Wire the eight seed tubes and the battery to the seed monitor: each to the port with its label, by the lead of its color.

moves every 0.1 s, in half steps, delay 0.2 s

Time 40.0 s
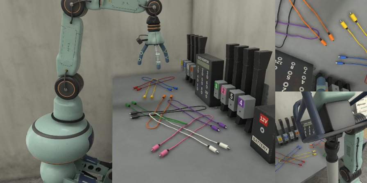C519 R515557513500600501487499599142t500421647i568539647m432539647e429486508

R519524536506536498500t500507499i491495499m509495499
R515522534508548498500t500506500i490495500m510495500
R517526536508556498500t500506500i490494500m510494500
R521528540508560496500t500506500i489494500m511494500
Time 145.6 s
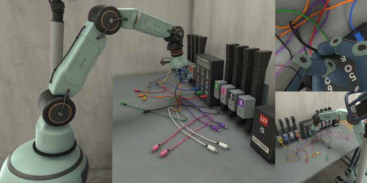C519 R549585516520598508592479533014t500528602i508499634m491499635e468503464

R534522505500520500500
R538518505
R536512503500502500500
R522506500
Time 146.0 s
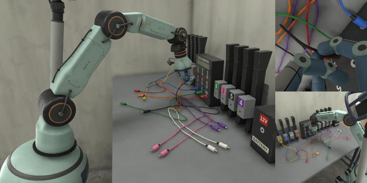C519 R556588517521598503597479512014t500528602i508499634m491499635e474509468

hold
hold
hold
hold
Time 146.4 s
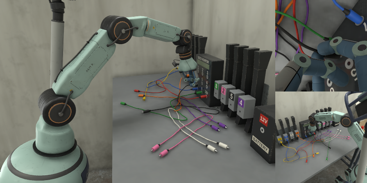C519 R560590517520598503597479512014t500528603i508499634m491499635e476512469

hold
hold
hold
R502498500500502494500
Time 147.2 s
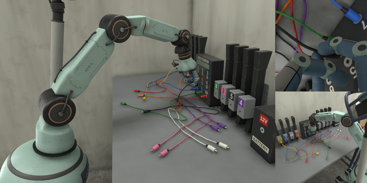C519 R560589517527596503596473511014t500528602i508499634m491499635e473509468

R512498500
R512500500
R512500500
R512500502
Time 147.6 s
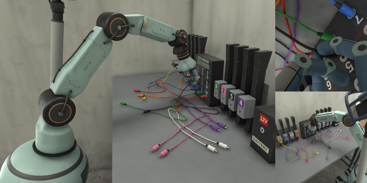C519 R563588517532595503594468510014t500528602i508499634m491499635e473509468

R510500502
hold
R504500500
hold
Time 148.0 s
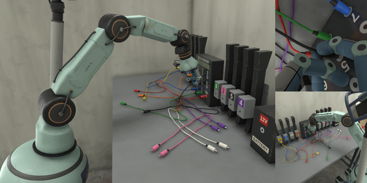C519 R564588518532595503594468510015t500528602i508497634m491497634e474510468

hold
hold
R508502500502500482500
R512502500505500466500
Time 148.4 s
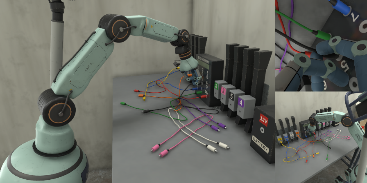C519 R565588517532595503594468510015t500528603i508497634m491497634e474510468

R512498502505500462500
R514498502505500464500
R518498504502498476500
R522498504502498490500
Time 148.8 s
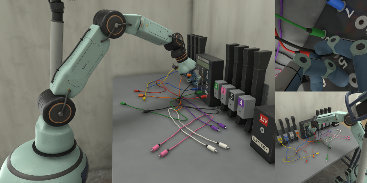C519 R566588517552585505585448508016t500528602i507494632m492494632e468504466

R524498504
R526496504
R524498504
hold
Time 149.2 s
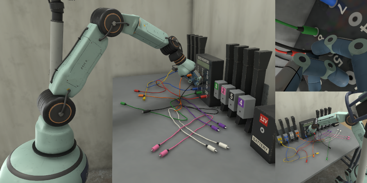C519 R569588518558581506581442508021t500528602i507489630m491489630e469505466

hold
hold
R508500502
R496500502
R486502500
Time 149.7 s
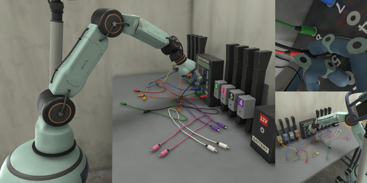C519 R569588518558581506581441508022t500528602i507488629m491488630e469505466

R478502500
R484500500
R492498500
hold
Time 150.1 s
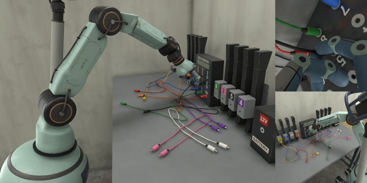C519 R566588517558581507581441508015t500528602i508497634m491498635e466503465

hold
Rt500489514i499504498m503505498
Rt500462528i511511497m492513496
Rt500453526i517515496m485517495
R500496502i517516496m485515495
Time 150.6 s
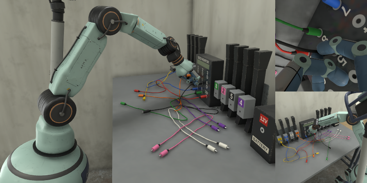C519 R566588517558581506581441508012t500522611i509500634m490500635e466503465

R498488500t500474506i507507500m492506500
R498476500t500482503i500501502m499500502
R496464500t500486502m502497502
R494460500t500497501m502497501
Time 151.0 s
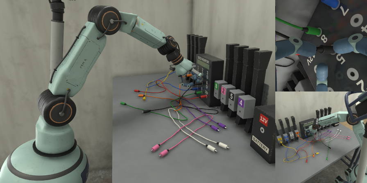C519 R565586517558581507581441508037t500477632i524515631m477515631e465502464

R494468500t500505500
R494480500t500507500i499499500
Rt500506499
hold
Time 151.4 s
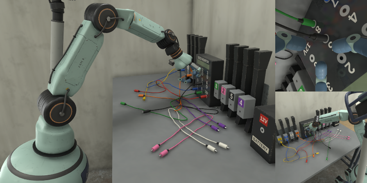C519 R564578517558581507581441508035t500473633i521513633m479512632e463500463

R500500500
hold
Rt500505503
Rt500520504
Rt500525496
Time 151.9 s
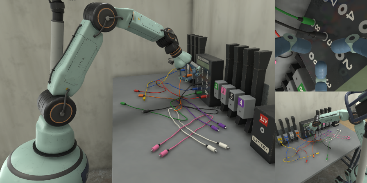C519 R564578517558581507581441508032t500477633i521512633m479512632e463500463

Rt500531483
Rt500530474
Rt500526473
hold
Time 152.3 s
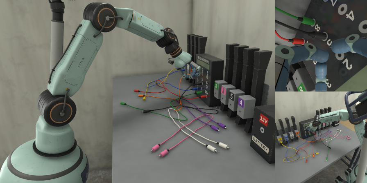C519 R564578517558581507581441508025t500513620i521512633m479512632e463500463

hold
hold
hold
R472496500
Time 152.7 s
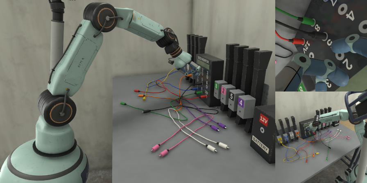C519 R564578517558581507581441508035t500528602i521512633m479512632e463500463

R444494499500494500500
R440494501500478502500
R454498503498462504500
R460502507498450506500
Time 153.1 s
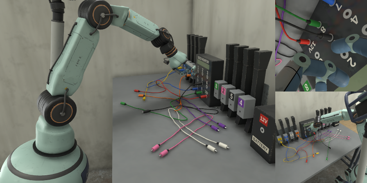C519 R554577517558581511580441514035t500529602i521512633m479512632e457495459

R454502511498442508500
R452500513496438508500
R454500517496438506500
R454502519496436506500
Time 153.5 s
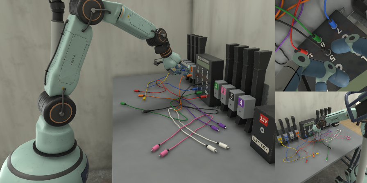C519 R544577520546584530570445547035t500529602i521512633m479512632e452492453

R454502521496436506500
R454502521494436506500
R456504523494436504500
R456502523494436504500
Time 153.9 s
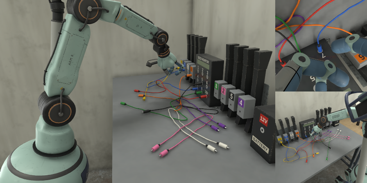C519 R534578525525586544542450575035t500529602i521512633m479512632e452492452

R454502523494436504500
R454504523494436502500
R456504523494438500500
R456506523494438500500
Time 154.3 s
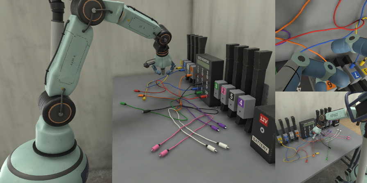C519 R523578530501589546503454589035t500529602i521512633m479512632e455493454

R456508523494438500500
R458514523494436500500
R460518523494438498500
R460524523494438498500
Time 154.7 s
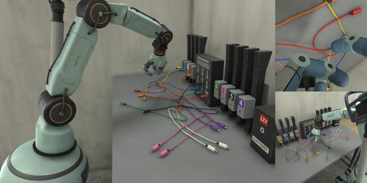C519 R511581535480591537456458579035t500529602i521512633m479512632e459497460

R462532521494438496500
R470538518496438496500
R476542516496440496500
R480542512496444496500
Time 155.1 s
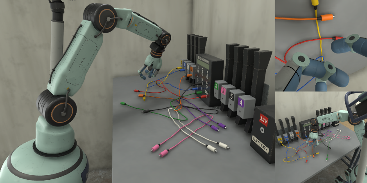C519 R504587538470593523426462556035t500528602i521512633m479512632e463502468

R486540508498452496500
R490538506500464498500
R492534504500478498500
R494522504500490498500
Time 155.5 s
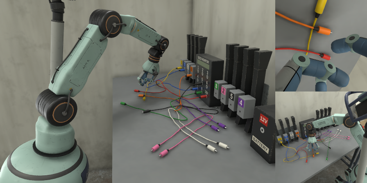C519 R500596540466594510410465526035t500529602i521512633m479512632e466507474

hold
hold
R502500500500500500500
hold
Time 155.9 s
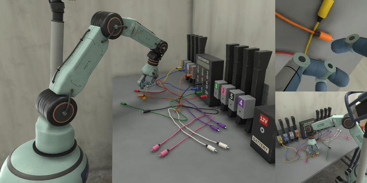C519 R500598540467594508409466522035t500528602i521512633m479512632e466507476

R500502500
R500518498500502500500
R500538498
R500544498500504500500
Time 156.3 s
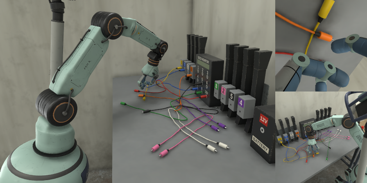C519 R500600540467594508409466523035t500529602i521512633m479512632e467508476

R500542498
R500534500
R500526500
R500512500
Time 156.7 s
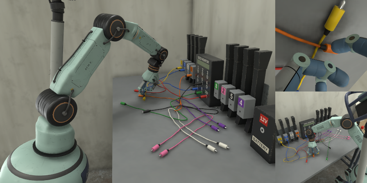C519 R500609540467594509409466524035t500529602i521512633m479512632e469510478

hold
R500500500
hold
Ri490494503m511494503
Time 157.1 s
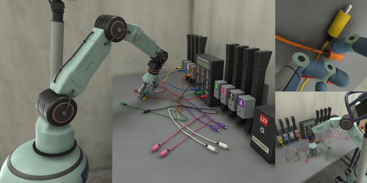C519 R500610540467594509409466524035t500529602i521512633m479512632e469511478

Ri488493503m512493503
Ri486492499m514492499
Ri483490493m517491493
Ri483490489m517490490
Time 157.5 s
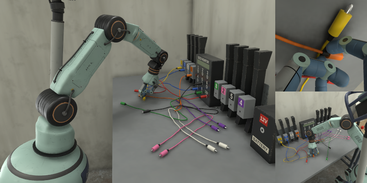C519 R500610540467594509409466524020t500529602i511506635m489506635e469511478

Ri482491487m518492488
Ri481494486m518494487
Ri482497488m518497489
hold
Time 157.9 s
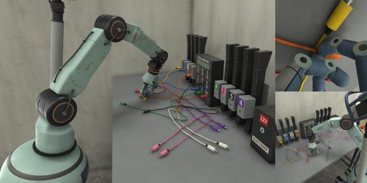C519 R500610540467594509409466524014t500529602i508498633m492499634e469511478

hold
hold
R502474498
R502446498498504500500
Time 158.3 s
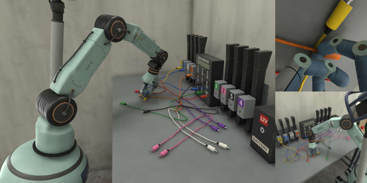C519 R500610540467594509409466524014t500529602i508498634m492499634e469511478

R504442496500520498500
R506452492500538498500
R514456486500550498500
R520456482498556498500
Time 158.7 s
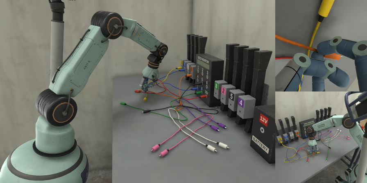C519 R501599539470594513414467538014t500528602i508498634m492498634e465505473

R528462476498560498500
R534470473498560498500
R541476469498562498500
R543482467498562498500
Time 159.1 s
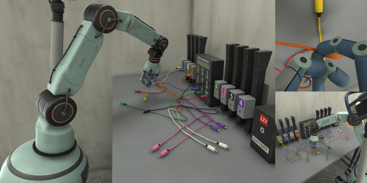C519 R508591534481595525442469575014t500529602i508498634m492498634e461500465

R543486465496560498500
R543488465496562498500
R543490467496562498500
R545490467496562498500
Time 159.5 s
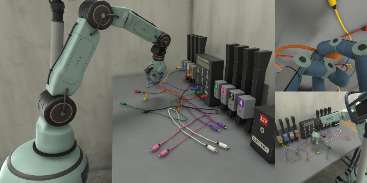C519 R517588527493596528477471593014t500529602i508498634m492498634e459496460

R543492467498562500500
R543494467498562500500
R545492465496562500500
R545492467496562500500
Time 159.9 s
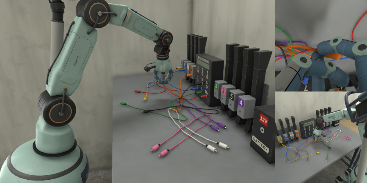C519 R527586520506596526522473594014t500529602i508498634m492498634e457495457

R545492467496562500500
R545492469498562500500
R545494469498562500500
R545496467498562502500
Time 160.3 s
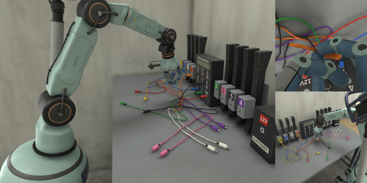C519 R537584513516597519562476574014t500529602i508498634m492498634e459496456

R545500469498562502500
R546502473498562502500
R542506477498556502500
R540510481500548500500
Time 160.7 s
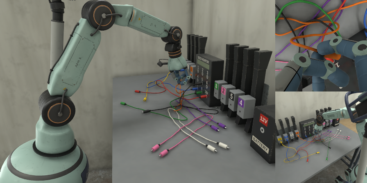C519 R547584506520598509590478539014t500528602i508498634m492498634e463499458

R542518485500534500500
R544524491500522500500
R542522497
R536512499
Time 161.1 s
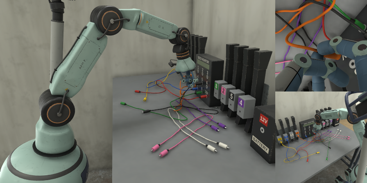C519 R557588503520598503597480513014t500529602i508498634m492498634e470504461

R520506500
R506502500
hold
hold
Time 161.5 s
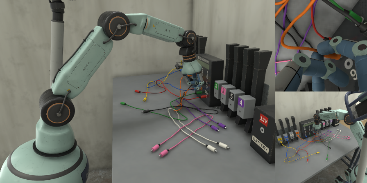C519 R562590502521598503597479513014t500529602i508498634m492498634e474508462

R504494498500502490500
R508490498502502480500
R508492498502500484500
R512498500
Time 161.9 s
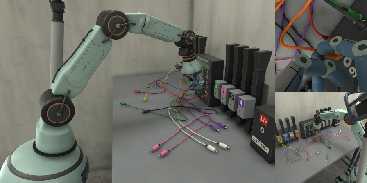C519 R563589502528596503595472511014t500529602i508498634m492498634e472505461

R514502500
R512502500
R510498502
R510498502
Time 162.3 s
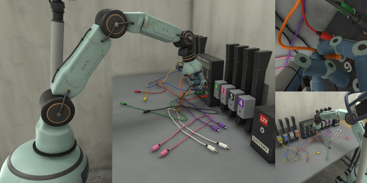C519 R565588502530595503595470512014t500529602i508498634m492498634e472506461

hold
hold
hold
R508502500502500484500
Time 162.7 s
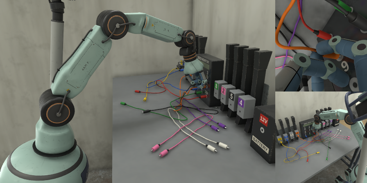C519 R566588502530595503595470512015t500528602i508497634m492497634e473507461

R512502500503500468500
R512498502503500460500
R516498504505500462500
R520498504504498472500
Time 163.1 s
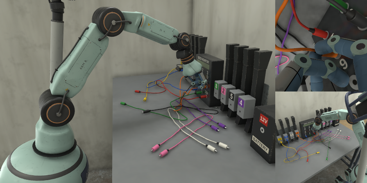C519 R568588502547588505588453511017t500529602i508494632m492494633e468502460

R524496504502498486500
R528496504502500494500i483506492m517506492
R532498505i483506492m518507493
hold
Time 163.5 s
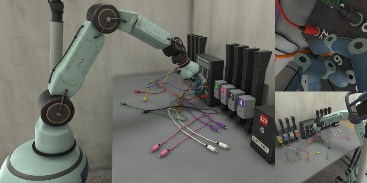C519 R571588503557582507581442510021t500529602i508489630m492489630e467501459

Rm518509494
R520500502
R518500502
R508500502
R498502500
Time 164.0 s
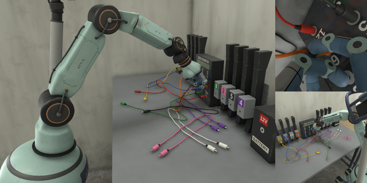C519 R571587503558581507581442509024t500529602i508487629m492486629e467502459

R486502500
R480502500500500498500
R484500498
hold
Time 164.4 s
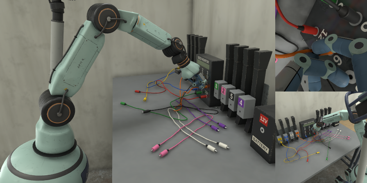C519 R569588503558581507580441509017t500529602i508494633m492494633e465500458

hold
hold
Rt500476524i503509498m495508498
Rt500448530i514517496m484515496
